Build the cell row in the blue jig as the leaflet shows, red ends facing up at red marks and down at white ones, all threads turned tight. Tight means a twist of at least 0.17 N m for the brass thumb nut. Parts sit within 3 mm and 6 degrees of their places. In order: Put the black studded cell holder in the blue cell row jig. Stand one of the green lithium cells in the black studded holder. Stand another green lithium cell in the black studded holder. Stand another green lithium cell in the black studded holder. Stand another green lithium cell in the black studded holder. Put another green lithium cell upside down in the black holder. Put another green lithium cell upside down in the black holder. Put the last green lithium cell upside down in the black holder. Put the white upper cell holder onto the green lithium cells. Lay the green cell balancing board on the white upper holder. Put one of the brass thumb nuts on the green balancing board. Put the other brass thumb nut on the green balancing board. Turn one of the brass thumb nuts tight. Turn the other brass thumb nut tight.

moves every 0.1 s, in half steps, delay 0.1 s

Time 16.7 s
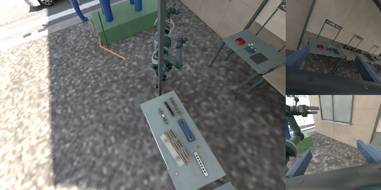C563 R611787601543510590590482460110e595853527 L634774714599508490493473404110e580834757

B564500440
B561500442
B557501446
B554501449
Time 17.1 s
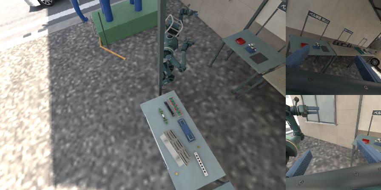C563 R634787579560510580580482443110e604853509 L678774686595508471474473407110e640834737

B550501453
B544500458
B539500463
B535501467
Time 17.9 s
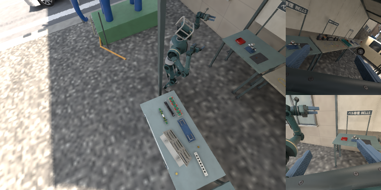C563 R653787553575510566566482427110e608853492 L718774648587508452455473415110e686834709

B507501492
hold
hold
hold
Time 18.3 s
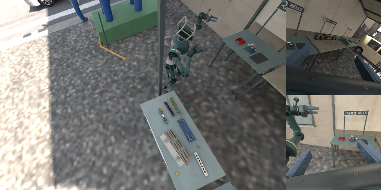C563 R654787550576510564564482426110e609853490 L722774644586508450453473416110e692834705

hold
hold
hold
B504501496
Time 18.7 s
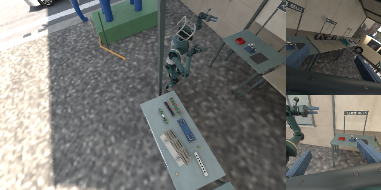C563 R654787550576510564564482426110e609853490 L722773644586508450453473416110e692834705

B510503490
B517505485
B524507480
B530509474
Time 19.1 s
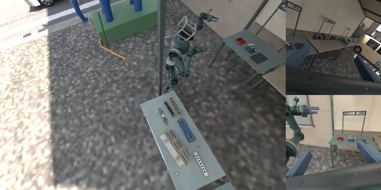C563 R657787547578510561562482424110e610853488 L728773638584508447451473418110e702834699

B535510468
B540511463
B545512460
B550514456
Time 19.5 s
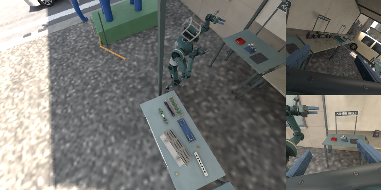C563 R665787538583510554555482419110e613853483 L743773623580508440444473422110e720834687

B554515452
B558515447
B562515444
B565516442
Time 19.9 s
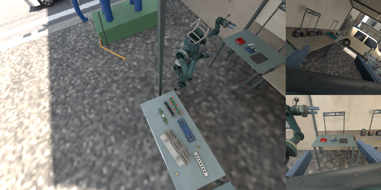C563 R677787518591510540541482411110e618853471 L768774589569508428432473432110e760834651

B568517439
B570518438
B571518437
B572518435
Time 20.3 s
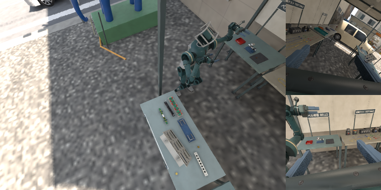C563 R687787496596510525527482405110e620853461 L788774552557508418422473444110e786834621

B573518434
B572518436
B572518436
B569517438
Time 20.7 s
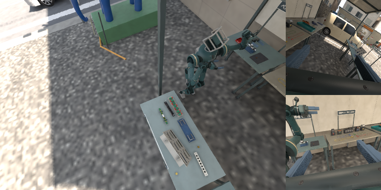C563 R693787469599510506508482402110e621853447 L803773504540508409413473460110e815834571

B568517439
B565517442
B562516444
B559515447
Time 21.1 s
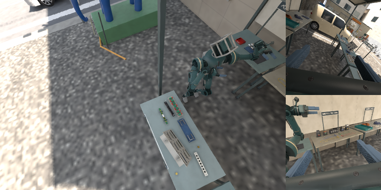C563 R694787442599510488490482402110e619853434 L808774457522508403407473476110e832834521

B555514450
B551514454
B546513459
B541512463
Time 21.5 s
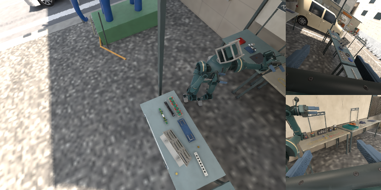C563 R690787418595510472474482405110e615853421 L806774414506508400404473492110e840834469

B535510468
B530508473
B524507478
B518506483
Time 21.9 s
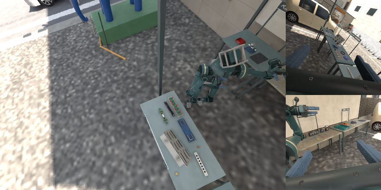C563 R687787405593510464466482408110e612853416 L801774391497508400404473501110e841834444

B512504489
B506502495
B504501496
B507504490
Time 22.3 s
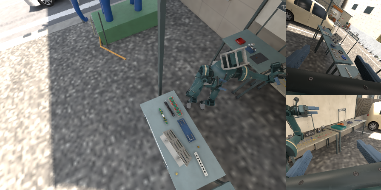C563 R685787401591510461463482409110e611853415 L800774383494508400404473503110e841834438

B513508481
B521512471
B528516463
B534519455
